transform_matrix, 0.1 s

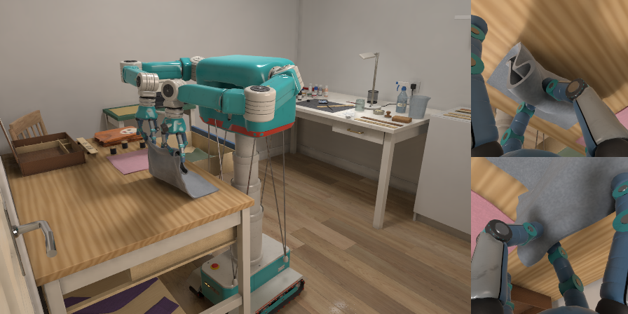R 455 -84 980, 15 -2 -99, 98 -10 15, 3, tips 0 -17 122, 75 0 122, 0 -1 123, -78 0 121. L 477 140 978, 13 -2 -99, 98 -12 13, 4, tips 0 -2 120, 75 0 121, 0 -19 121, -75 0 122. Base. Camera 1067 1123 1383, -62 -70 -35, -74 67 -2
right matrix: 0.096 0.984 0.147 0.455 0.995 -0.095 -0.016 -0.084 -0.002 0.148 -0.989 0.980; gripper: 0.003; thumb: 0.000 -0.017 0.122; index: 0.075 0.000 0.122; middle: 0.000 -0.001 0.123; ring: -0.078 0.000 0.121
left matrix: 0.118 0.985 0.129 0.477 0.993 -0.116 -0.023 0.140 -0.007 0.131 -0.991 0.978; gripper: 0.004; thumb: 0.000 -0.002 0.120; index: 0.075 0.000 0.121; middle: 0.000 -0.019 0.121; ring: -0.075 0.000 0.122
base: 0.000 0.000 0.000

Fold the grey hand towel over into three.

right matrix: 0.096 0.986 0.137 0.445 0.995 -0.095 -0.016 -0.083 -0.003 0.138 -0.990 0.979; gripper: 0.000; thumb: 0.000 -0.005 0.115; middle: 0.000 -0.022 0.108; ring: -0.077 0.000 0.121
left matrix: 0.118 0.985 0.125 0.468 0.993 -0.116 -0.022 0.141 -0.007 0.126 -0.992 0.977; gripper: 0.000; thumb: 0.000 -0.012 0.113; index: 0.076 0.000 0.121; middle: 0.000 -0.004 0.113
